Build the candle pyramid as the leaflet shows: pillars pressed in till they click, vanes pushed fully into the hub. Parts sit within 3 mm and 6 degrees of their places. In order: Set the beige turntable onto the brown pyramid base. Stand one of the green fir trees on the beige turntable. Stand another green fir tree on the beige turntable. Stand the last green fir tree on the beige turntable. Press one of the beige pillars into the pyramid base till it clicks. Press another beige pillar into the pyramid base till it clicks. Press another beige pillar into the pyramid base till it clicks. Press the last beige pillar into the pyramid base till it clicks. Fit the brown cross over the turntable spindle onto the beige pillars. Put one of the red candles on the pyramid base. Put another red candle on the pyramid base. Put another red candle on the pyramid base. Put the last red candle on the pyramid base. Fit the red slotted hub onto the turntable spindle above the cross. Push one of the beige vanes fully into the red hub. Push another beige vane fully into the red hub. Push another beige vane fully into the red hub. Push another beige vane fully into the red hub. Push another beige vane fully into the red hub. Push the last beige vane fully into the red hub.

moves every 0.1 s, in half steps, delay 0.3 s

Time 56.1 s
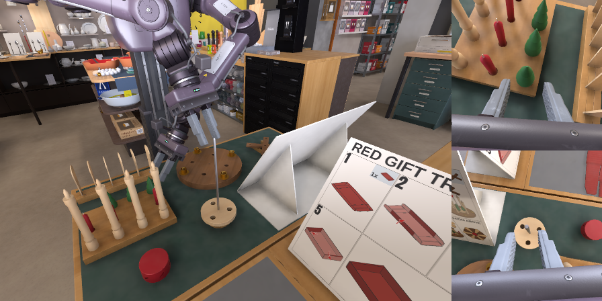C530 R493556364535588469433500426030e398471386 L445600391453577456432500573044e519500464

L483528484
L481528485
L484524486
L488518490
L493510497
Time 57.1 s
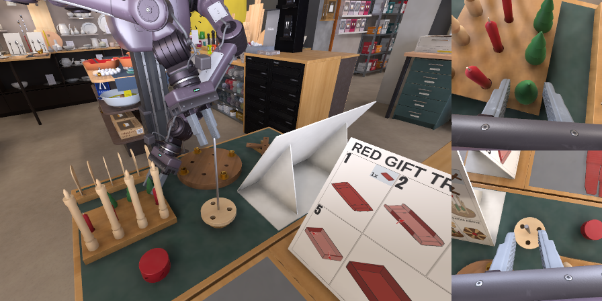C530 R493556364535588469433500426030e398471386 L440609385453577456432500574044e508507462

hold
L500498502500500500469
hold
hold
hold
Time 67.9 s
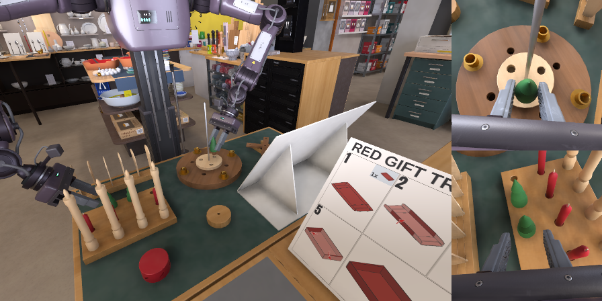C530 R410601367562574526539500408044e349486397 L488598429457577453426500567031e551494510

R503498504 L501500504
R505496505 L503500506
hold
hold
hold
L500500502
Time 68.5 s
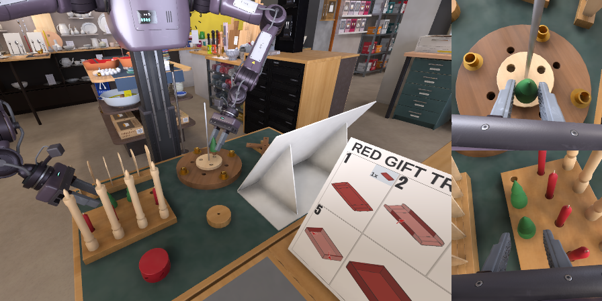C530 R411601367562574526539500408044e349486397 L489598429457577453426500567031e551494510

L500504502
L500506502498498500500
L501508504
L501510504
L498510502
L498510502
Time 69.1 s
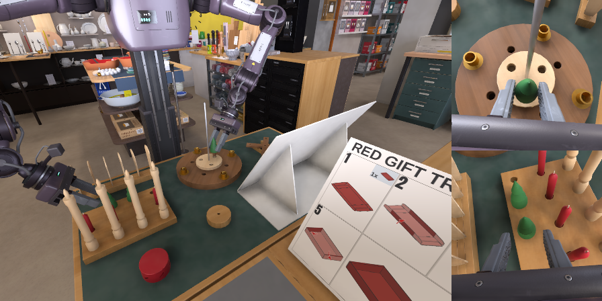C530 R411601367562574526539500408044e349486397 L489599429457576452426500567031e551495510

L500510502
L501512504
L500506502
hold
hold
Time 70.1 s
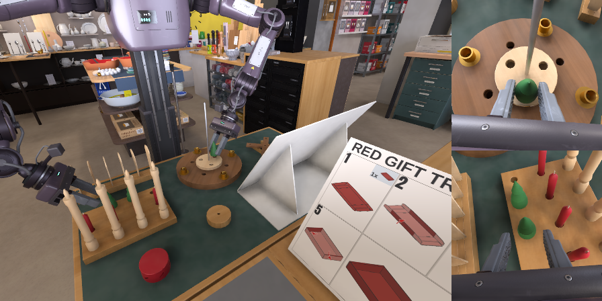C530 R411601367562574526539500408044e349486397 L489602429457576452426500567031e550497509

R520524513 L501500504
R516518510
R509508507
hold
hold
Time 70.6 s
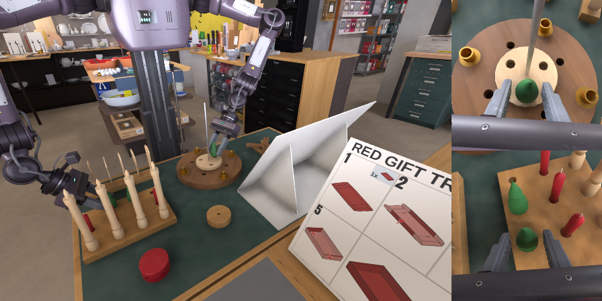C530 R417608370562574526539500408044e353491396 L489603429457576452426500567041e550497509

R498498502500500500460
R500498502500500500460
R500498502500500500460
R500498502500500500462
hold
hold
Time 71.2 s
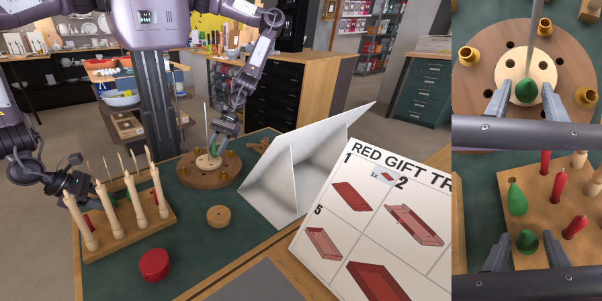C530 R418609371562574526539500408032e354492396 L489603429457576452426500567041e550497509

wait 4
R500480502 L508484511
R501462506 L519472521500500500506
R505450521498496502500 L540472538502494498500
R512448541498494502500 L561478551504486497500
R524444561498490502500 L576486557506480497500e511466561
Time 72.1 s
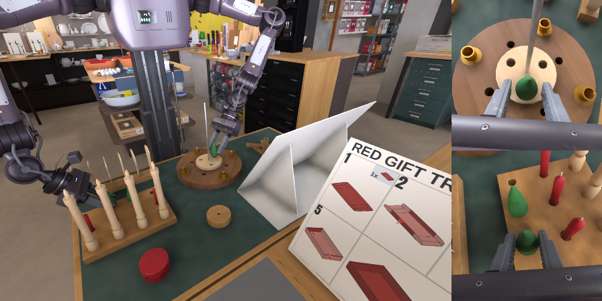C530 R418606370562574526539500408030e354491396 L490600431457576452426500567041e550496510

R532446574498484502500e484466502 L582494558508478497500
R546454574499480504500 L584498560508476497500
R560464572501478504500 L584500562508476497500
R573478564500476502500 L584498562508478497500
R581492554498476502500 L584498560506478497500
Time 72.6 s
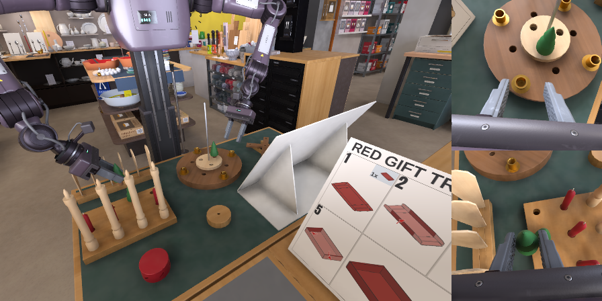C530 R425591386556576532550499413030e346479398 L512596446469580449414500551047e554486530

R586504547498474500500 L584498560506476497500
R587510541500474500500 L582498560508476497500
R589512537500474500500 L578498557508478497500
R589512539500474500500e608516481 L569500550506480497500
R587512541502476498500e610516489 L543510532504488497500
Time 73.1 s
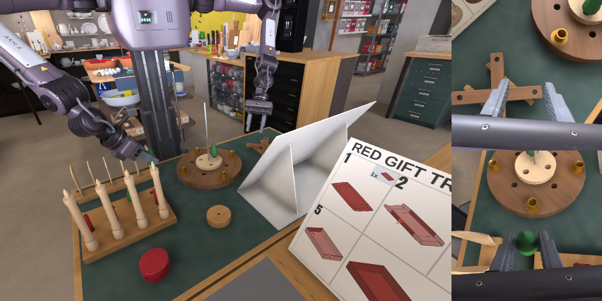C530 R446590400547577543567500426030e359481391 L533596461481584449406499533047e552481545

R585510541502476498500e605520500 L516520512502494498500
R583508542502476498500 L502514502
R583504542502478498500
R575504543502482498500
R565506539504484497500
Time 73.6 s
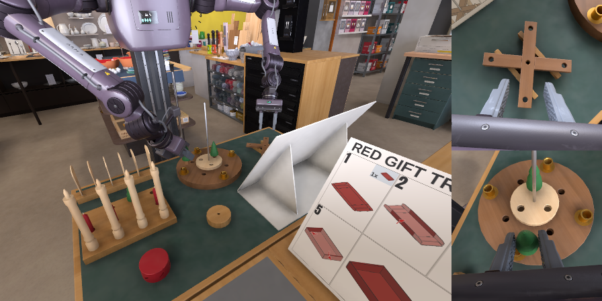C530 R474593412534576555585500447030e393487388 L546599470489586451402500521047e550479551

R538514522502490498500
R513522508500496498500
R500516502 L496498499
hold
hold
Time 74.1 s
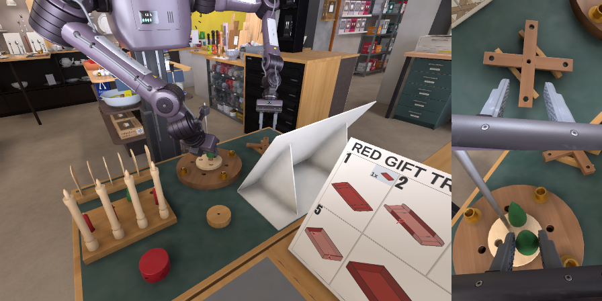C530 R489597419528574561591500458030e411492393 L546599470490586451402500521047e550479551

hold
hold
hold
R494500499 L496498499
hold
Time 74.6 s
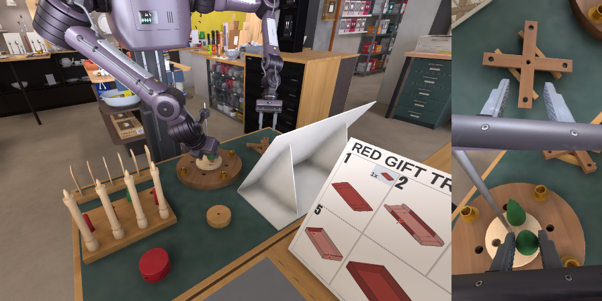C530 R489598419528574561591500458030e411493393 L546599470490586451402500521047e550479551

hold
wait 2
R496500503
R496502503
R496506501
R496508501
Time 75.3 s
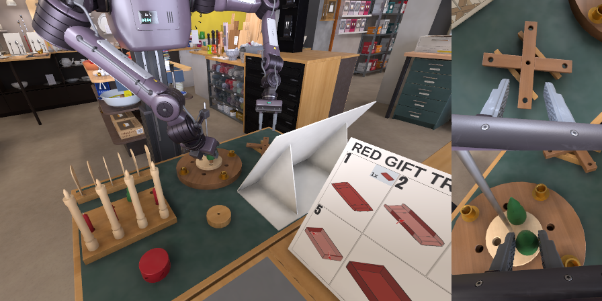C530 R488598419528574561591500458030e411493393 L546599469490586451402500521047e550479551

R496510501
R496510501
R496510503
R498508500
R498508500
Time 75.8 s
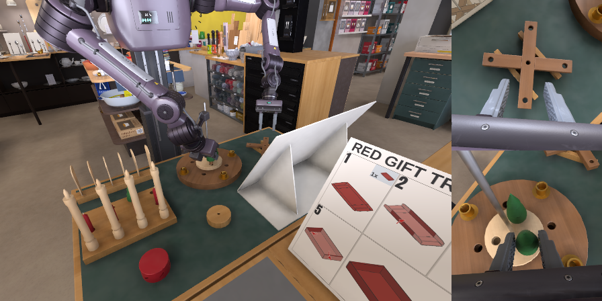C530 R488600419528574561591500458030e412495394 L546599469490586451402500521047e550479551

hold
hold
hold
R496498501500500500510
hold
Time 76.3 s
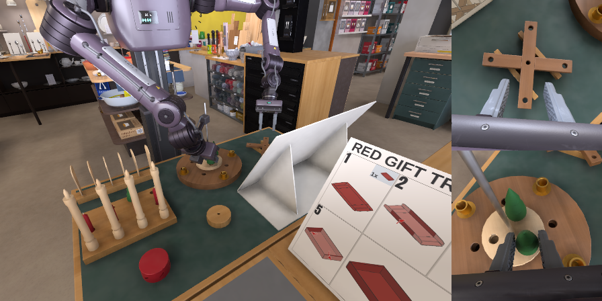C530 R488603419528574561591500458030e413496395 L546599469490586451402500521047e550479551

hold
hold
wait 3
R493488491
R487474480500502500504
R466464467500508500500
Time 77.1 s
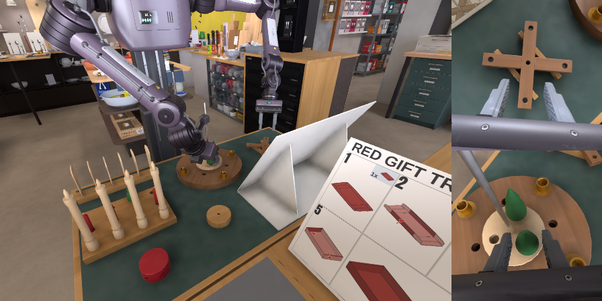C530 R488602419528574561591500458040e413496395 L546599469490586451402500521047e550479551

R443462458500514500500
R424468453502522500500
R414476455502526500500 L496496501
R410486453500530498500
R412494453500532498500
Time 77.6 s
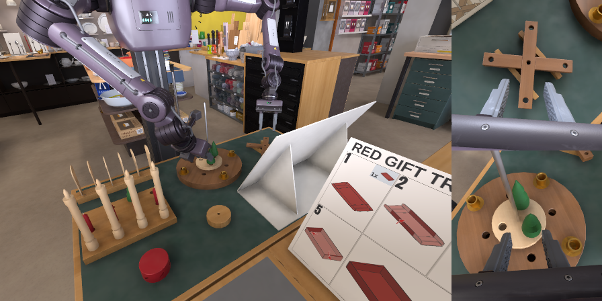C530 R479595411533575558587500451043e397489388 L546599469490586450402500521047e550479551

R411500451502530500500
R415502446502530500500
R414504442500530500500
R416502440500530500500
R416504438500528500500
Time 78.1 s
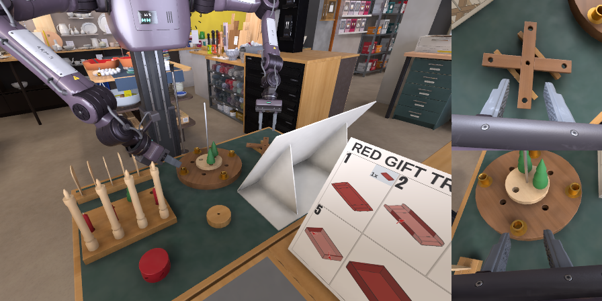C530 R454593397549574546569500427044e367485389 L546599469490586450402500521047e550479551

R418508440500526500500
R421514446500522500500
R426522457500520500500
R452526475500514502500
R483526493
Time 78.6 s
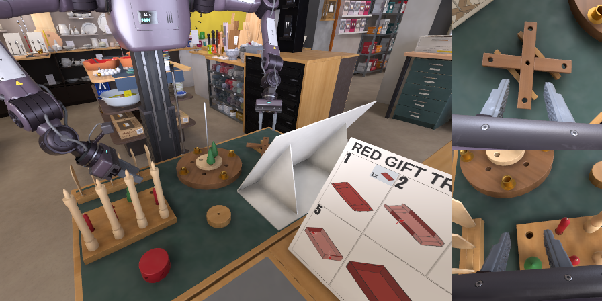C530 R431594381559574531547500412044e351484396 L546599469490586451402500521047e550479551

R500516500498502500500
hold
R499500504
hold
hold
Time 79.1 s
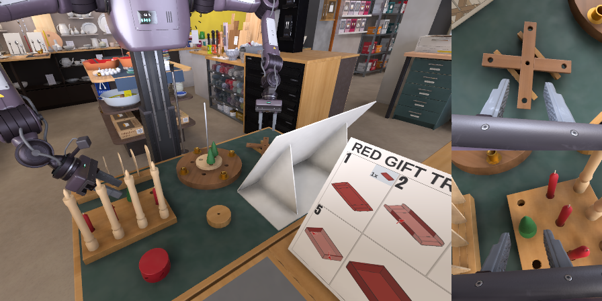C530 R423600376562574526539500408044e349486397 L546599469490586451402500521047e550479551

hold
R509510503
R517520507
R524526510
R524528512
